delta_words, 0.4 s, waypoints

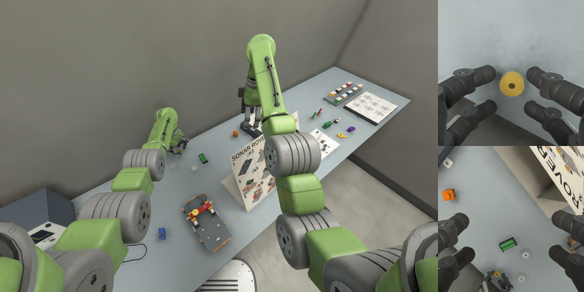R 120 471 511, 0 100 0, 1 0 -100, 74, tips 18 -45 146, 18 45 147, -18 45 147, -18 -45 147. L -220 760 572, 3 100 6, -41 7 -91, 26, tips 18 21 147, 18 -21 147, -18 -21 146, -18 21 146. Base. Head 0 52. Camera 1589, 0 79 62, 100 0 0

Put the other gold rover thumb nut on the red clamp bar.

R right 0 open 1t500500500i500500500m500500500r500500500 L down 15 away 2 tipaway 0 open 1i500499500m500500500r500500500 B500500500
